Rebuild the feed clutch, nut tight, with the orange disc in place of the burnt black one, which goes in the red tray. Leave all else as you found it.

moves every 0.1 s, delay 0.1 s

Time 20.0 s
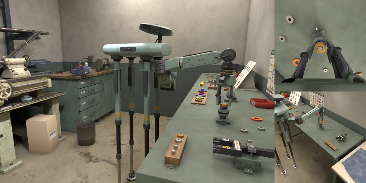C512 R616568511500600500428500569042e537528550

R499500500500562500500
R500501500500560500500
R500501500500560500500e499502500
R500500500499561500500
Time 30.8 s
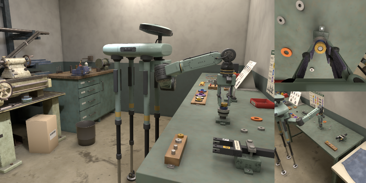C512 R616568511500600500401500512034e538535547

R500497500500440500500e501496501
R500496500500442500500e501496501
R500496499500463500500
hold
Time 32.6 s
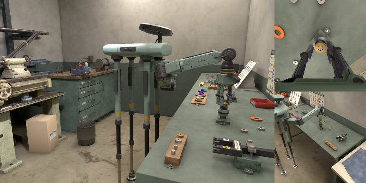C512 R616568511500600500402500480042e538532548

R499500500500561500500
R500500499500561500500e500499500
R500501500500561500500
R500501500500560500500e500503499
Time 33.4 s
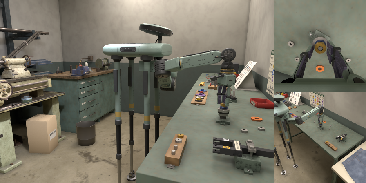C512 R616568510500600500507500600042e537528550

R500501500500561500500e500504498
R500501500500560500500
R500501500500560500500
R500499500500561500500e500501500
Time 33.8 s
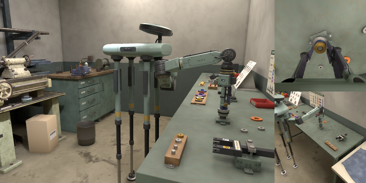C512 R616568511500600500574500567042e537529550

R500500500500562500500
R500501500500562500500e501503498
R500500500500560500500
R500500500500561500500
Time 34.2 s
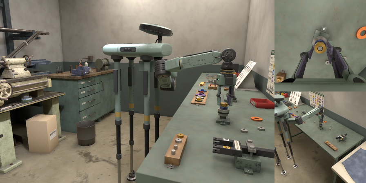C512 R616568510500600500599500487042e537529550

R500500500500561500500e500502499
R500500500500562500500
R500501500500557500482
R499500500500538500500
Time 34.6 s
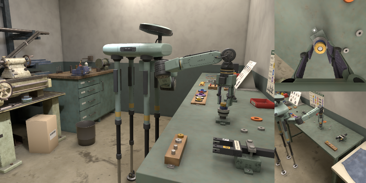C512 R616568510500600500544500410042e537528550

hold
hold
hold
hold
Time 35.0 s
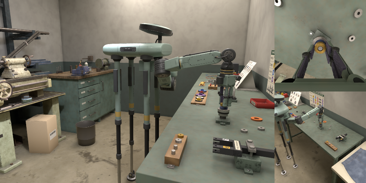C512 R616568510500600500524500403034e537528550

R501500500500496500500
R501500500500476500500e501503499
R500499500500454500500
R500499500500441500500e501512495
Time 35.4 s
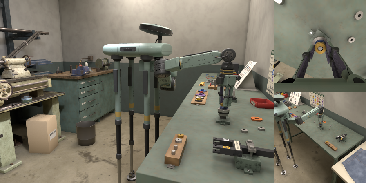C512 R616568510500600500535500406034e537528550

R500499500500439500500
R500499500500439500500e502511495
R500499500500438500500
R500499501500439500500e502503498
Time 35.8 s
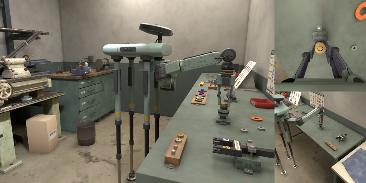C512 R616568510500600500594500465034e538534548

R500499501500439500500e500496501
R500498501500439500500
R500498500500439500500e501502499
R500498500501438500500e501495502
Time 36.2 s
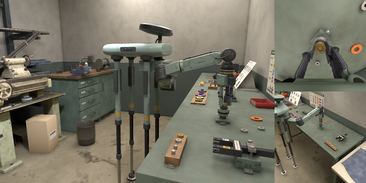C512 R616568510500600500587500549034e538535547

R500498500500439501500
R500498500500439501500e501503499
R500498500500438500500e500496501
R499498500500439500500e500496501
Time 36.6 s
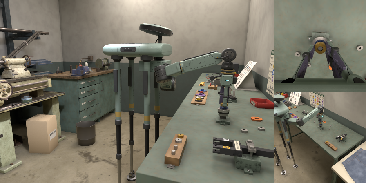C512 R616568510500600500518500598034e538535547

R499497500500440500500e501503499
R499497500500439500500e500497501
R500497500500438500500e501496501
R500497500500439500500
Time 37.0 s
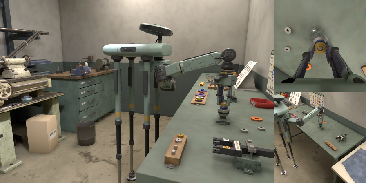C512 R616568511500600500429500570034e538534548

R500497500500439500500e501498500
R500497500500440500500e500493502
R500497500500439500500
R500498500500439500500e501498501
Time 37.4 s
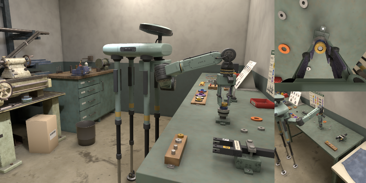C512 R616568511500600500400500502034e538534547

R500500499500443500500e500495502
R499499500500463500500
R500499500500484500500
hold
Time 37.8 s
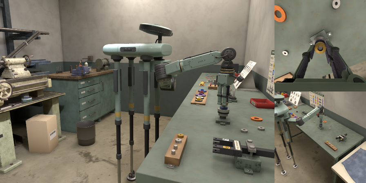C512 R616567511500600500426500433034e538534547

hold
R500492500
R500485502500501500500
R500480513500504500500e499487505
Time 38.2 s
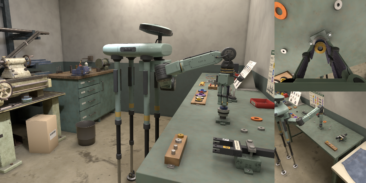C512 R616566510500600500427500432034e539534547

R499482527500507500500e492485508
R499488541500509500500e486488509
R499498551500509500500e482494508
R499513550501509500500e482499506
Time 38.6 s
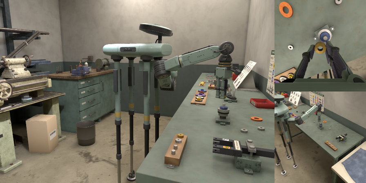C512 R616559520500600499421500438034e536529550

R499528544501509500500e483506503
R499543532501509500500e485515499
R500551521501509500500e488518497
R500551511501509500500e491519496
